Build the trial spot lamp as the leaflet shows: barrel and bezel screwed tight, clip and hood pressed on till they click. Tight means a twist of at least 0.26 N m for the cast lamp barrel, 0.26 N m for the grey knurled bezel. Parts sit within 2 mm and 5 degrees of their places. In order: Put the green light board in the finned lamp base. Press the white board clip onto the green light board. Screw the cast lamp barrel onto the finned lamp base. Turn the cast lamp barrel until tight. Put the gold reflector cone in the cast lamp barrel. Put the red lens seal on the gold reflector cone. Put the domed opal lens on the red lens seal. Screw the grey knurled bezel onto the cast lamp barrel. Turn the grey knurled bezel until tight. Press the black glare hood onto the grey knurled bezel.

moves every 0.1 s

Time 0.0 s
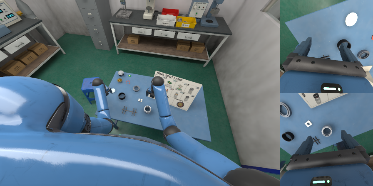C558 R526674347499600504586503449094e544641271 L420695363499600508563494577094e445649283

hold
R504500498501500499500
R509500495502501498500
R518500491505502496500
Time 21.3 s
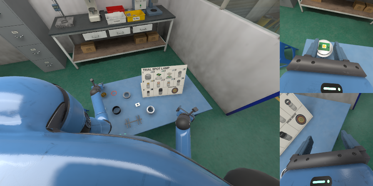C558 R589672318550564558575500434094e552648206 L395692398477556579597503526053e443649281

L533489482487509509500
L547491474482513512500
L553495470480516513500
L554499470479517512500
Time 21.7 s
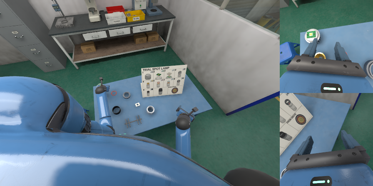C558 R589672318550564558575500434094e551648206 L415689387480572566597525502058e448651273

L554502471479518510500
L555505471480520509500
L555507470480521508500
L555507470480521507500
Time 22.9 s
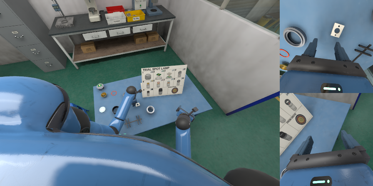C558 R589673318550564558575500434094e551648206 L483702349497600505542506409058e454651272

L520509489493509497500
L511506493496505498500
L506502497
hold
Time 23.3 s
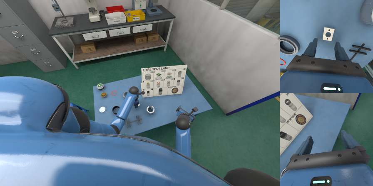C558 R589672318550564558576500434094e551648206 L487704346499600500535500406058e456650273

hold
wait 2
L504503501
L507505502500500500487
L510508503
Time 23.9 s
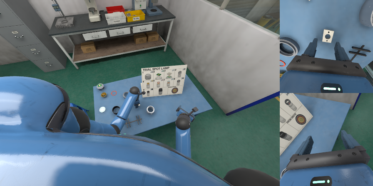C558 R589672318550564558576500434094e551648206 L489705347499600500535500406058e456650274

L512510503500499500500
L509509503
L505507502
L503506501
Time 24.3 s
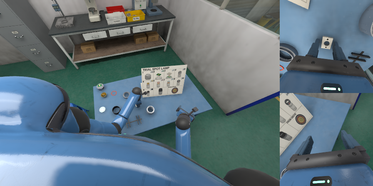C558 R589673318550564558575500434094e551648206 L493709348499600499536500407045e458650277

L502504500
L501502500
hold
hold
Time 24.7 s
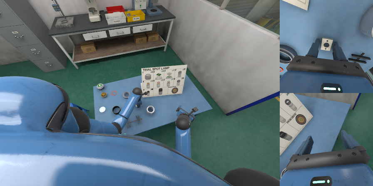C558 R589672318550564558576500434094e551648206 L493710349499600500536500407045e458650277

L500501500500500500460
L500501500500500500460
L500501500500500500460
hold
L500501500500500500460
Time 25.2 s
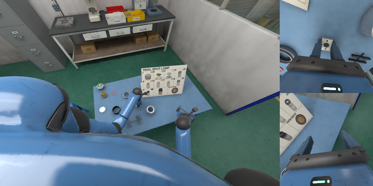C558 R589672318550564558576500434094e551648206 L493710349499600500536500407031e458650277

L500501500500500500469
L500500500
L500498500
L498493500
L490487504
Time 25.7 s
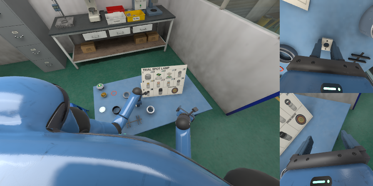C558 R589673318550564558576500434094e551648206 L493709348499600500536500407031e458650276

L478483510500501500500
L465480516
L455479520500501500500
L450480523
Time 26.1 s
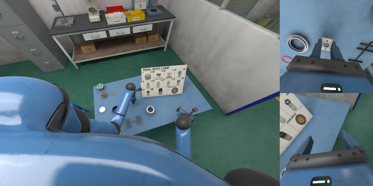C558 R589672318550564558576500434094e551648206 L479701355500600500535500406031e456650279

L449482524500501501500
L449484524500502501500
L448485523
L447486523
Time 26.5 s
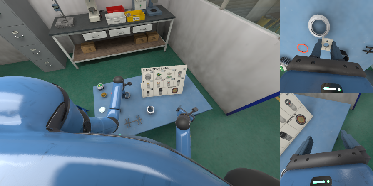C558 R589673318550564558576500434094e551648206 L456693365500600500533500406031e452648286

L447488524500501501500
L448489524
L448490525500501500500
L447492525500502500500
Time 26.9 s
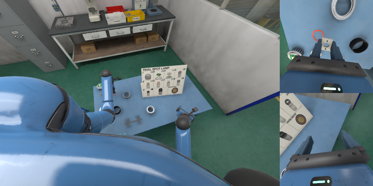C558 R589672318550564558576500434094e551648206 L432689376500600500532500405031e445644299

L447493524
L447494524501501501500
L447495524501501501500
L447498524
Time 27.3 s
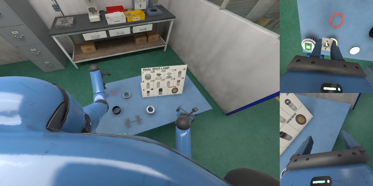C558 R589672318550564558576500434094e551648206 L408686386500600500530500405031e435636311

L449500524500501500500
L459501520
L470502514501501501500
L481502509
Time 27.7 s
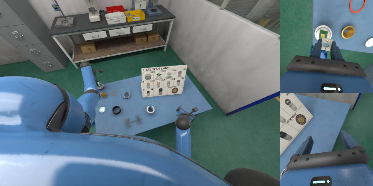C558 R589672318550564558576500434094e552648206 L390687395500600499529499404031e424623323

L489501505
L496500502
hold
hold
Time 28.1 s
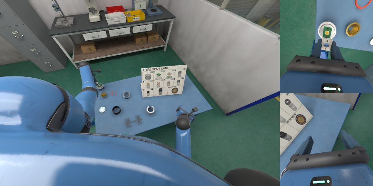C558 R589673318550564558576500434094e551648206 L387687396499600500528500404031e422621325

hold
hold
L503502501
L506505502
L509507503
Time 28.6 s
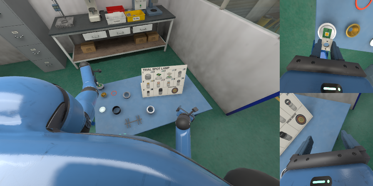C558 R589672318550564558576500434094e551648206 L388689397500600500528500404031e422621325

L511509504
L510511503
L507511503
L504508502
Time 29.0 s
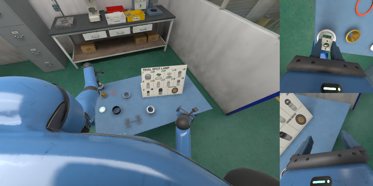C558 R589673318550564558576500434094e551648206 L392693398499600500528500404031e424620326

L501505500
L500505499
L500506500
hold
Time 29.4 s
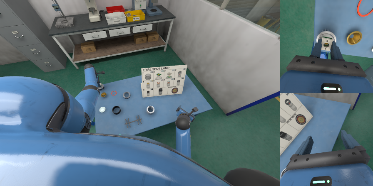C558 R589672318550564558576500434094e551648206 L393696398499600500528500404031e424619327

hold
hold
L500502499
L500503499
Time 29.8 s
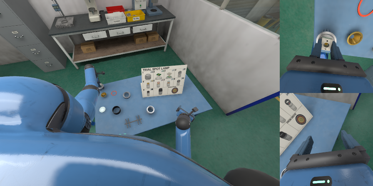C558 R589673318550564558576500434094e551648206 L393697398499600500528500404031e424619327

L500504500
L500504500
L500504500
L500505500
